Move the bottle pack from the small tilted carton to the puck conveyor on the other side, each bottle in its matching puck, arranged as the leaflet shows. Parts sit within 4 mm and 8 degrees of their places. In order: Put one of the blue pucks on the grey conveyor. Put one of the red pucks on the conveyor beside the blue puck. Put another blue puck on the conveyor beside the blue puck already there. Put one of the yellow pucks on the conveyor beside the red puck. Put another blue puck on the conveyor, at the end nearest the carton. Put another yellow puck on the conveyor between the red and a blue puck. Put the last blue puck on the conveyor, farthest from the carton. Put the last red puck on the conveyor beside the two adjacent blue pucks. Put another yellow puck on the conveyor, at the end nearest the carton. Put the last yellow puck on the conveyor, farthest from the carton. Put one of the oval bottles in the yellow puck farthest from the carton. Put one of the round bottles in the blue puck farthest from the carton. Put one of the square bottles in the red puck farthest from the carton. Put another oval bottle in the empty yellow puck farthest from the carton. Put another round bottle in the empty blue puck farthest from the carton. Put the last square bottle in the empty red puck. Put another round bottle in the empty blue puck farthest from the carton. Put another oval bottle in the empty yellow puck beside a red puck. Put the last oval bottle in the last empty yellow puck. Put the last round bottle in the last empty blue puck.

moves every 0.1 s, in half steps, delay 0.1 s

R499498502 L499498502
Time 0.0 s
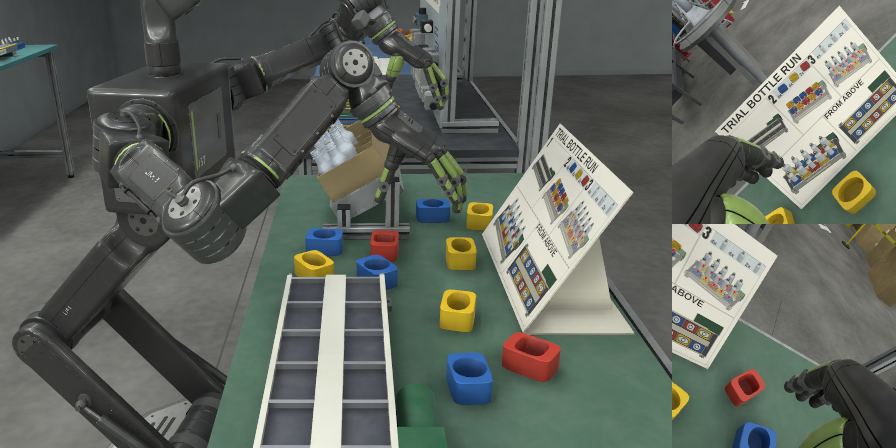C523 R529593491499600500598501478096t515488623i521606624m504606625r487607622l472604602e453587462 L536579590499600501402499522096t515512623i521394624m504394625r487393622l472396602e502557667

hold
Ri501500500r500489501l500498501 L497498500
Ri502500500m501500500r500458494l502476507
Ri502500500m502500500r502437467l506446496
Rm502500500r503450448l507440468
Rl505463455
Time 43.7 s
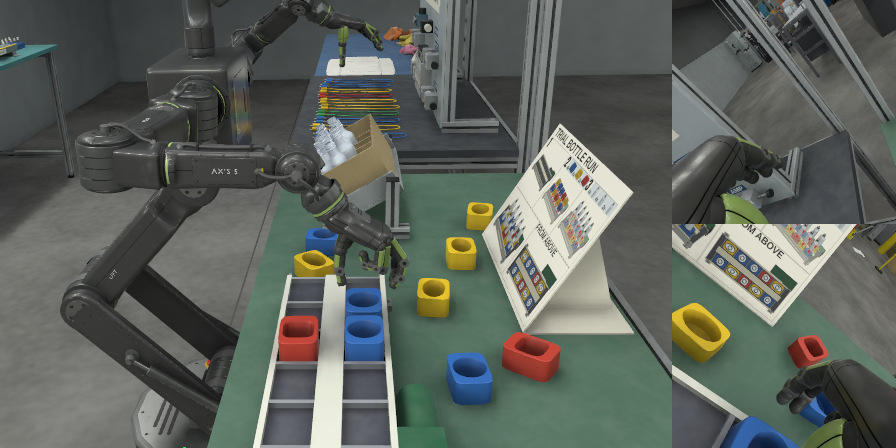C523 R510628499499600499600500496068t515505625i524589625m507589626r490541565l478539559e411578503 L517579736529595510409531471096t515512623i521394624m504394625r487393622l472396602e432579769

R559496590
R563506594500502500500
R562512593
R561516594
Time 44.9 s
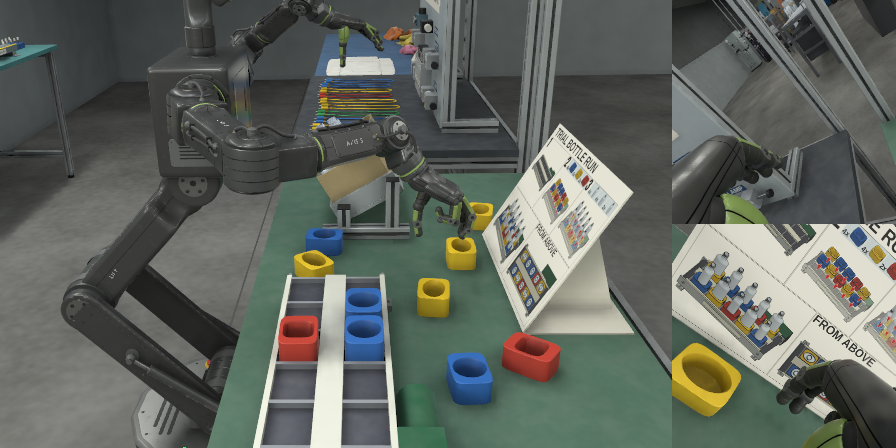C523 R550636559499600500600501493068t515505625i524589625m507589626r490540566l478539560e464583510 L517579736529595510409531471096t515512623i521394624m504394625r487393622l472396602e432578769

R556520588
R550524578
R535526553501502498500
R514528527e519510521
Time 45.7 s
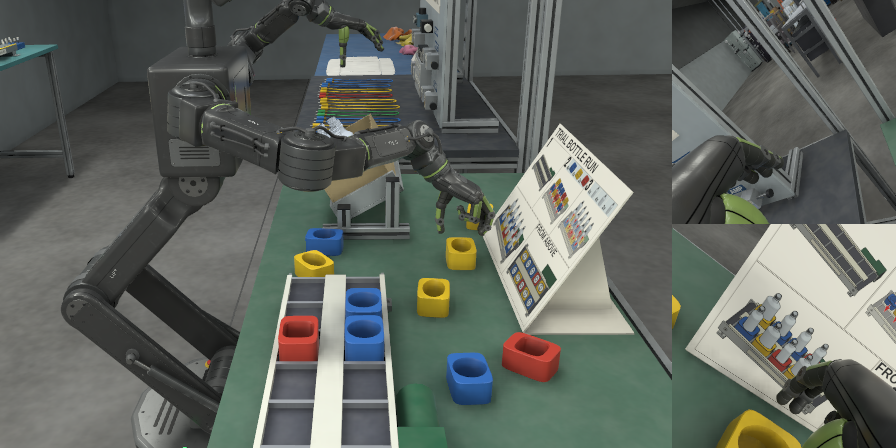C523 R563644579500600500600500492068t515505625i524589625m507589626r490540566l478539560e485588526 L517579736529595510409531471096t515512623i521394624m504394625r487393622l472396602e431578769

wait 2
R497498498
R497498495
hold
R497498498
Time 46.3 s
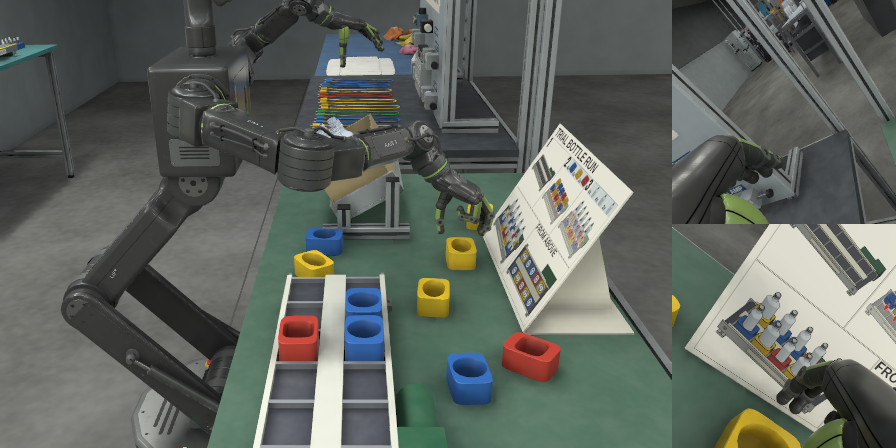C523 R563644578500600500600500492068t515505625i524589625m507589626r490540566l478539560e485588526 L517579736529595510409531471096t515512623i521394624m504394625r487393622l472396602e431578769

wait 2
R499506494
R502518491
R501534493
R498546496499498502500
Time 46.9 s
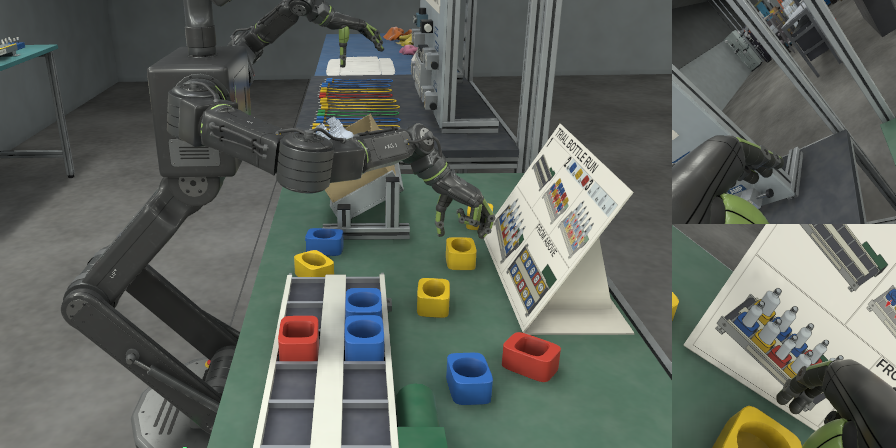C523 R563646578500600500600500492068t515505625i524589625m507589626r490540566l478539560e485589525 L517579736529595510409531471096t515512623i521394624m504394625r487393622l472396602e431578769

R500540497
R498526499500500500500
R498510499
hold
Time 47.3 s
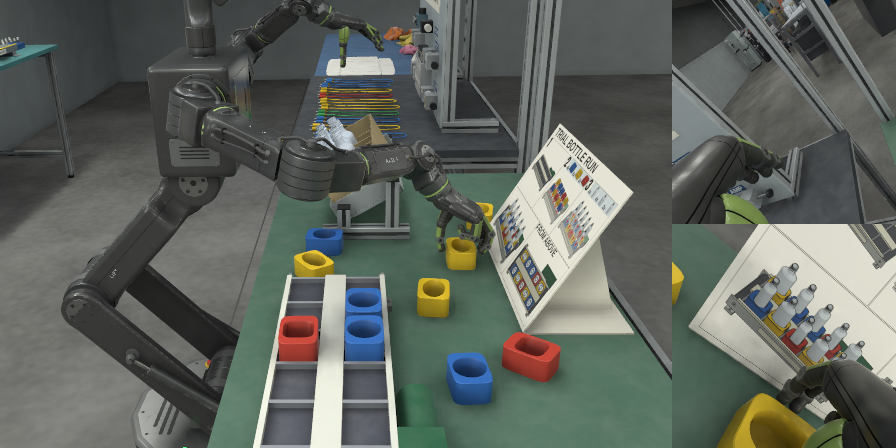C523 R563654577499600499600501493068t515505625i524589625m507589626r490540566l478539560e485592526 L518579736529595510409531471096t515512623i521394624m504394625r487393622l472396602e431578769

hold
hold
Rt500511500i500488500m500488500
hold
Rt500511500i500489500m500489500
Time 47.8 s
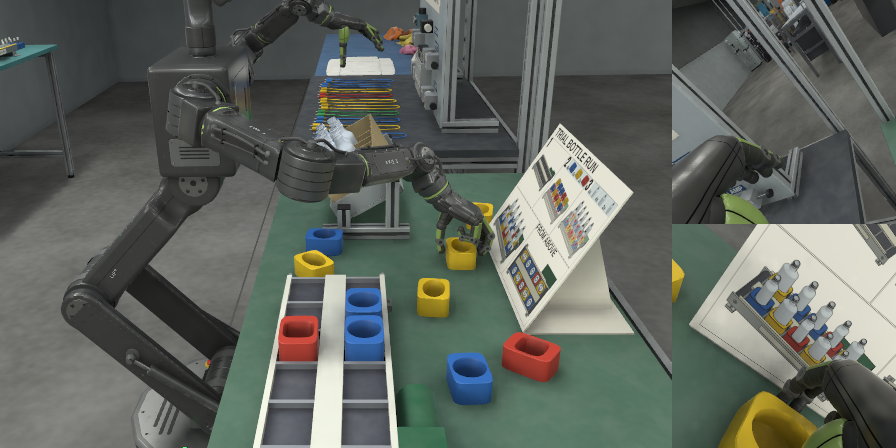C523 R563655577499600499600501492063t515508625i524586626m507586626r490540566l478539560e485593526 L517579736529595510409531471096t515512623i521394624m504394625r487393622l472396602e431578769

Rt500503500i499499500m500499499
Rt501513499i499496499m499495498r500500498l501500498
Rt502522497i499492499m499491497r500500497
R497490498t502524496i499489498m499489497r500500497l501500497
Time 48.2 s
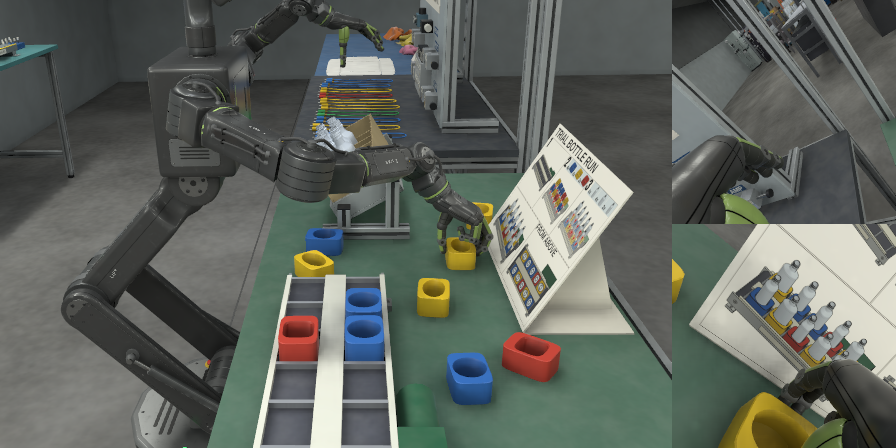C523 R563655577499600499600501492055t515511625i524581625m506581625r490540565l479539559e485593526 L517579736529595510409531471096t515512623i521394624m504394625r487393622l472396602e431578769

R493476492t501525496i499487499m500487498r500500497
R484460475t501524496r500500497l500500498
R467450451r500500497l500500498e461472459
R455448431i499487498m500487497r500500497l500500498e444468448
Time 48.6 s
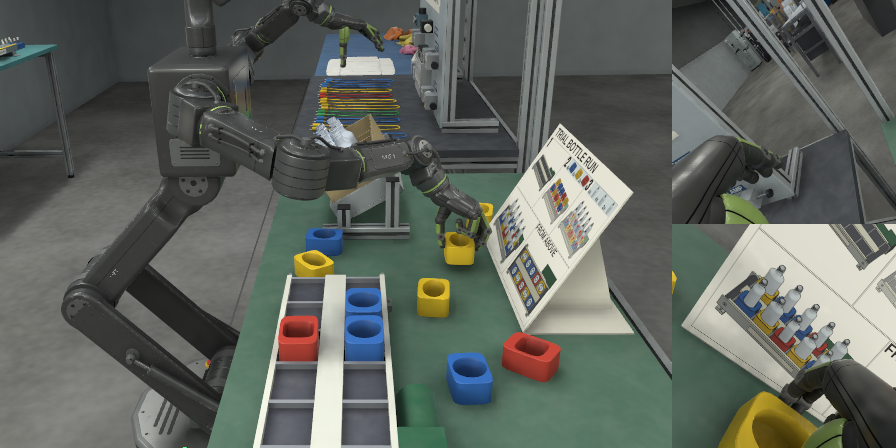C523 R561649573499600499600501492054t515512625i524581626m506580626r490540561l479540556e483591524 L518579736529595509409530471096t515512623i521394624m504394625r487393622l472396602e431578769

R448452421e428472443
R446454416r500501497l500501498e421474445 Le503502500
R445456415
R443458417502498501500
